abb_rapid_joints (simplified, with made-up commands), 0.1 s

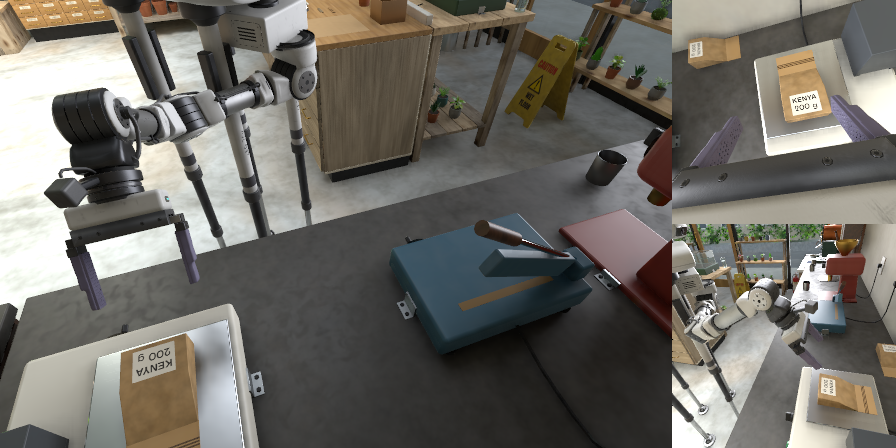R joints 108 91 -55 63 -103 81 -3, 442 -711 1143, 46 -46 -76, -70 -71 0, 110. Torso joints 624. Camera 789 -822 1531, -32 61 -73, 90 44 -2
MoveAbsJ [107.7,91.5,-55.2,63.0,-103.4,81.0,-3.4], v10, fine, tool0;
g_MoveTo 110.0;
Set_torso [624.2];

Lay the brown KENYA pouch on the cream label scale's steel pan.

Stop;
